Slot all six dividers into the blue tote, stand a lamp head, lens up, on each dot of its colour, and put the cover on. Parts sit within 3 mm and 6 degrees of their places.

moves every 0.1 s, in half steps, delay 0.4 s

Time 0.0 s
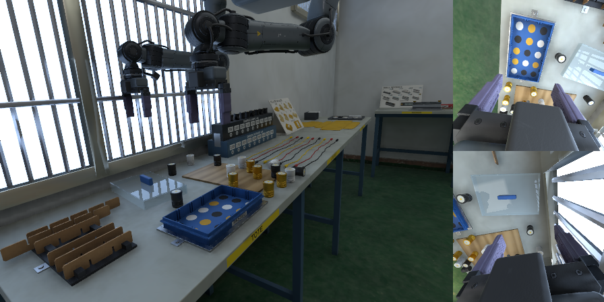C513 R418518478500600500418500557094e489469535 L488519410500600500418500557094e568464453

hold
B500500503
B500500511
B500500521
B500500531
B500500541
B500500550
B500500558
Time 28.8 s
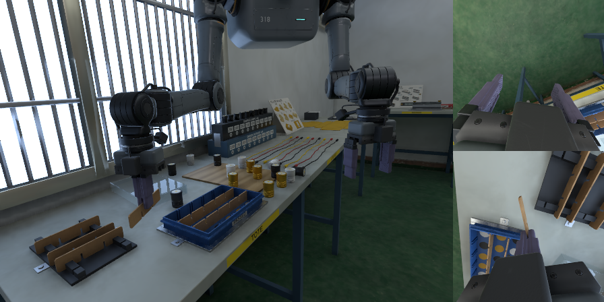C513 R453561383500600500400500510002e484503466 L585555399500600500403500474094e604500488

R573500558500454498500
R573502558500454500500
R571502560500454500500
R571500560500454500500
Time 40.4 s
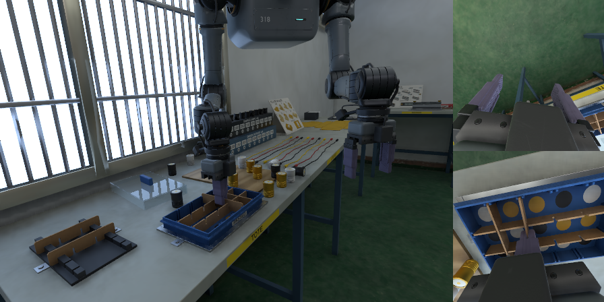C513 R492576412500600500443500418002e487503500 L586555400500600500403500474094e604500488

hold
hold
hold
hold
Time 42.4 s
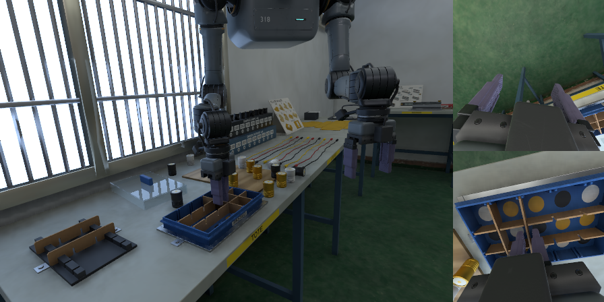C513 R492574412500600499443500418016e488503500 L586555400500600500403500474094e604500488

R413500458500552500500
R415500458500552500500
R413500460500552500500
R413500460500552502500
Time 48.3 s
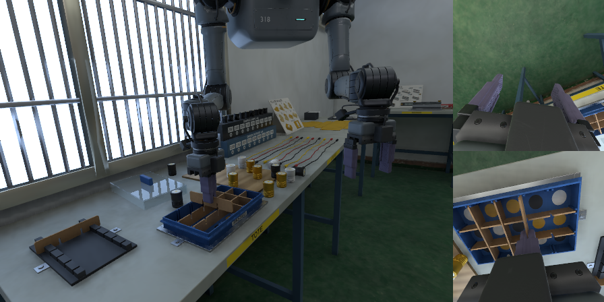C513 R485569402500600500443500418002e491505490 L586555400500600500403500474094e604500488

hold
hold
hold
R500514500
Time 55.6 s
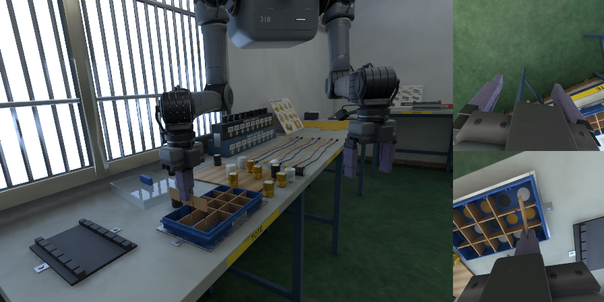C513 R474562391500600500436500423002e492505478 L586555400500600500403500474094e604500488

hold
hold
hold
R500506500500500502500
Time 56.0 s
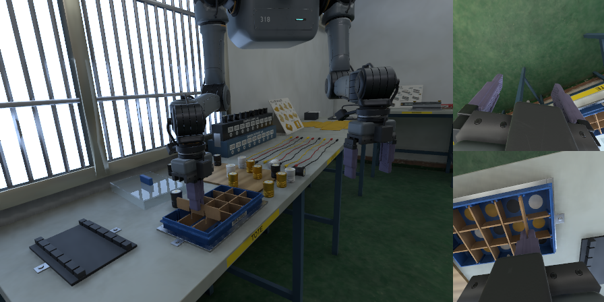C513 R478569392501600500443500418002e490505480 L586555400500600500403500474094e604500488

R500512498
R498514500
R500512500
R500506500
hold
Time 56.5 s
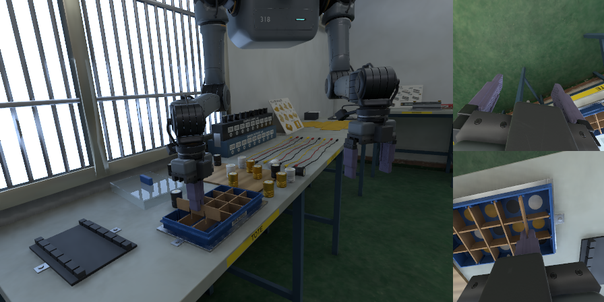C513 R478569392500600500443500418002e489505480 L586555400500600500403500474094e604500488

hold
hold
hold
R500514500
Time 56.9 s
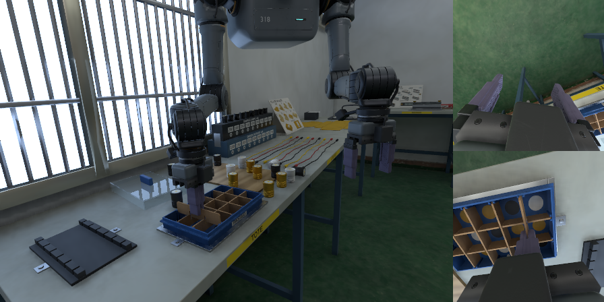C513 R478572392500600500443500418002e488505480 L586555400500600500403500474094e604500488

R500526500500500500514
R500526500
R500520500
R500510500
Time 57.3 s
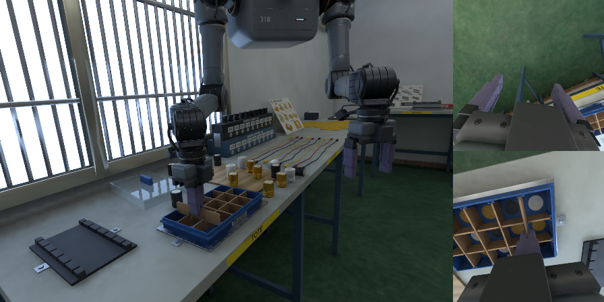C513 R478572392500600500443500418002e488505480 L586555400500600500403500474094e604500488

R500504500
hold
hold
hold
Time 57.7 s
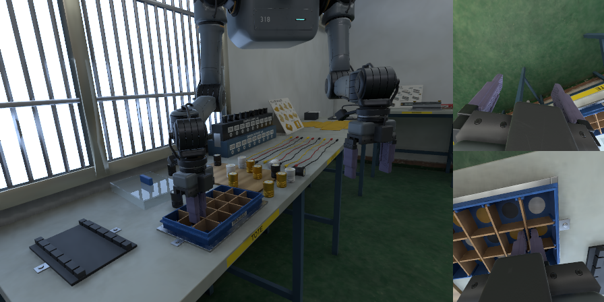C513 R478577392500600500443500418016e485505479 L586555400500600500403500474094e604500488

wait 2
R500484500
R500466500
R500442500
R500426500
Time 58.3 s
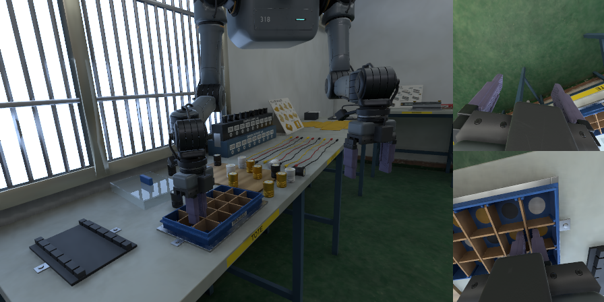C513 R478578392500600500443500418016e485505479 L586555400500600500403500474094e604500488

R500436500
R500458500
R500480502
hold
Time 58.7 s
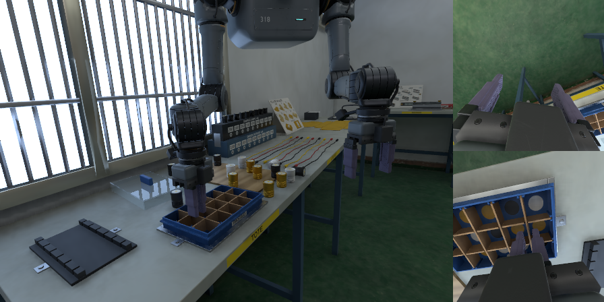C513 R478570392500600500443500418016e488505480 L586555400500600500403500474094e604500488

hold
hold
L500498500
R500490500e497490504 L500490500e500490500
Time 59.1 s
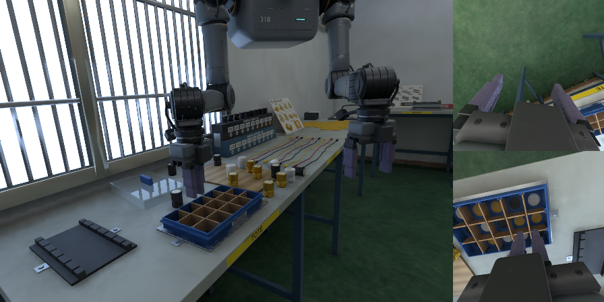C513 R478560392500600499443499418016e494505479 L586555400500600500403500474094e604500488

R500472500e497474504 L500474500e500474500
R500460498e500462502 L500460500e498462500
R500456498e500460500 L500454498e498460500
R500458500e500460500 L500458500e500460500
R500468500e498462500 L500470500e500462500
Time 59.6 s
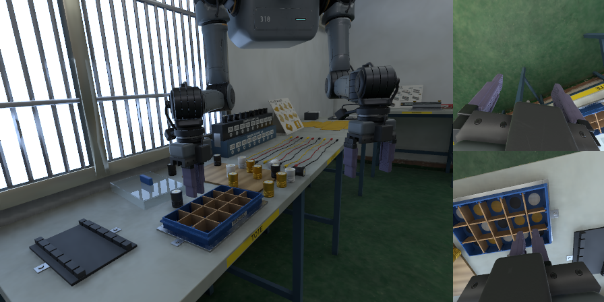C513 R478559392500600500443500418016e493504480 L586554400500600500403500474094e604500488

R500486500e498478500 L500486500e500478500
Re498494502
L500500502
hold
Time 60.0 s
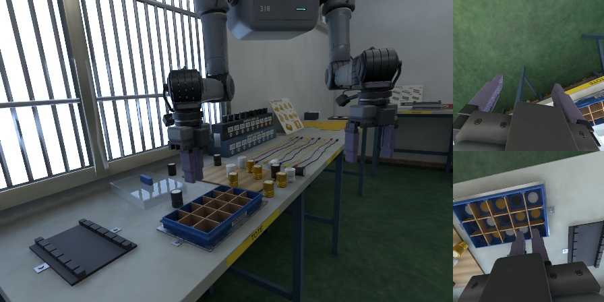C513 R478549392500600500443500418016e494495480 L586544399500600500403500474094e604491488

hold
hold
B502505494
B505514482
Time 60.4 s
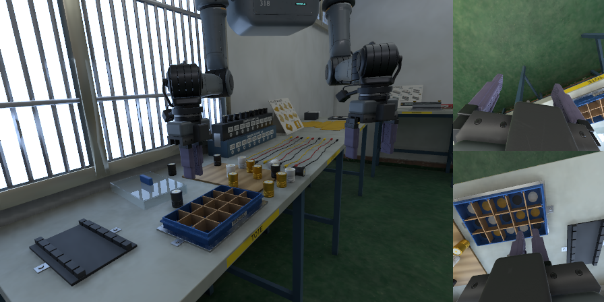C513 R478548392500600500443500418016e493493480 L586543400500600500403500474094e604488488

B509524467
B513533454
B517540443
B520545435
B521548431
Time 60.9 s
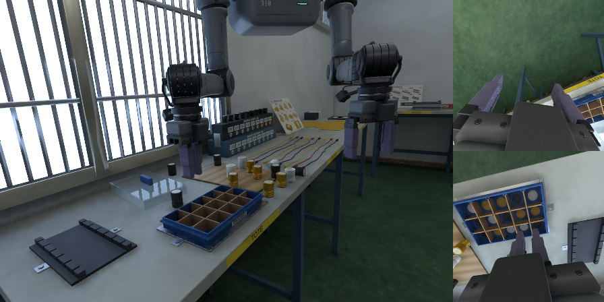C513 R477547393500600500441500420016e495493481 L585543398500600500403500476094e606488487

B521549430
B521548431
B520545435
B517540443
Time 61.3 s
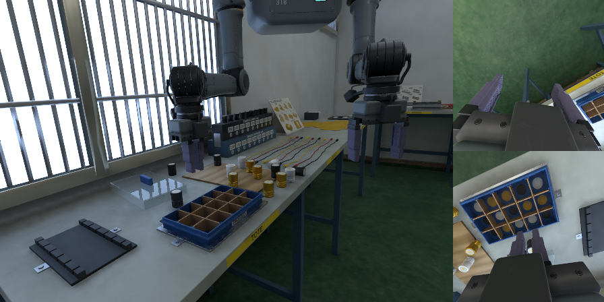C513 R477548404500600500428500431016e509493487 L585543391500600500400500493094e620488474

B514533453
B510525465
B506515478
hold
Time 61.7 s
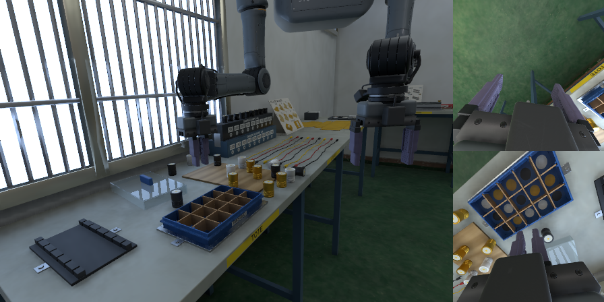C513 R480548417500600500415500448016e529493491 L582543381500600500401500514094e633488455

hold
hold
hold
R502500499
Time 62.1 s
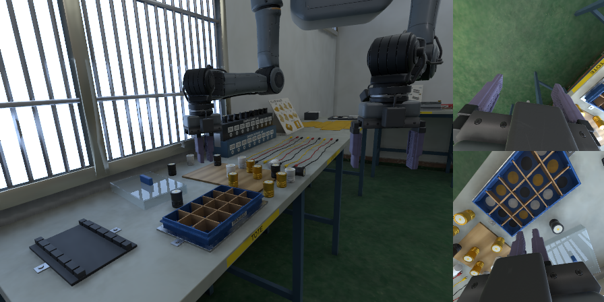C513 R482548423500600500409500458016e539493492 L579543376500600500403500526094e639488444

hold
hold
R496502517503498501538
R490504539506498504500
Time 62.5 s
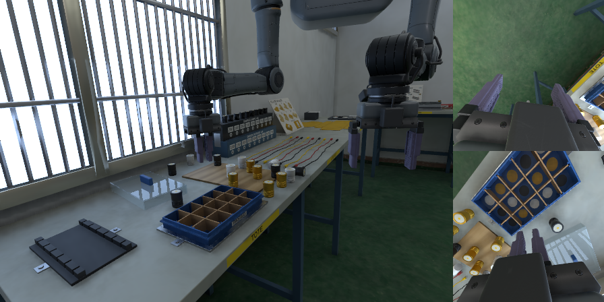C513 R482548423500600500409500458016e539493492 L579543376500600500403500526094e639488444

R482508568509496507500
R474512590515494509500
R471514603517494510500
R472514605517494510500
R472514606516494508500
